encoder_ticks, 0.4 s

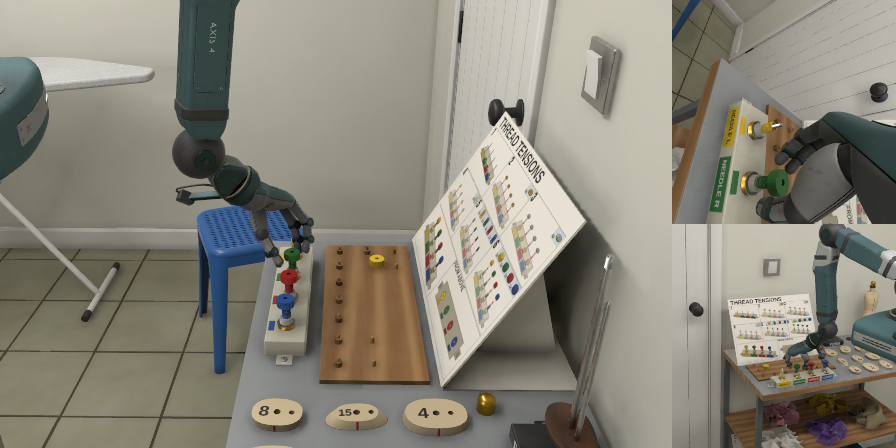R joints -12 62 127 -51 -35, 483 80 76, 24 -30 -92, 78 63 0, 39, tips 15 20 124, 21 74 125, 4 74 125. Torso joints 819. Camera 329 -836 615, 22 86 -46, 97 -25 0
1916,2751,3493,1462,1651,39,15,20,124,21,74,125,4,74,125,819

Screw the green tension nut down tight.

1907,2791,3506,1342,1494,40,15,20,124,21,74,126,4,74,125,819
